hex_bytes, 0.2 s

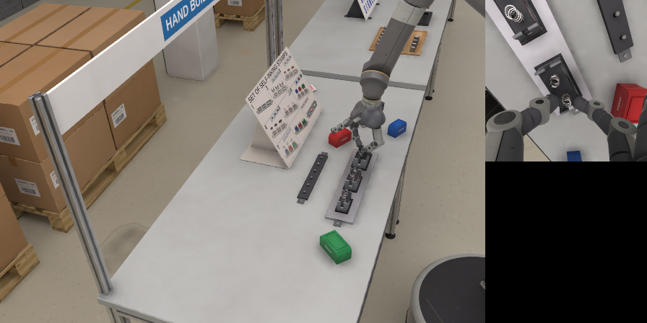R 346 1094 1497, -5 100 6, -60 -8 80, 22, tips 0 -24 176, 30 119 162, 0 22 178, -30 121 160. Base. Camera 2028, -4 60 80, 100 7 0

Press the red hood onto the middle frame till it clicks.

7FC813785800800800D7C8007DE7FE8008137E88008237F98008107FA800800800
